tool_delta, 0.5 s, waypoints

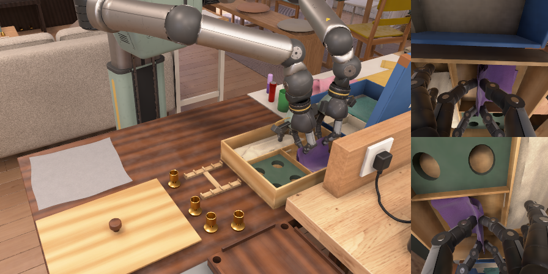R 298 641 919, 22 97 10, -48 2 87, 0, tips 0 -12 146, 23 80 144, 0 5 148, -23 80 144. L 372 639 961, -13 99 -10, 48 -2 -88, 0, tips 0 9 146, 23 -80 144, 0 -9 147, -23 -80 144. Base. Camera 1505, 0 55 84, 100 0 0

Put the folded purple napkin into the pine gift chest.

R502503505t500508497i500499499m500487495r500500500 L500496505t500491496i500500500m500513495r500500500 B500500500
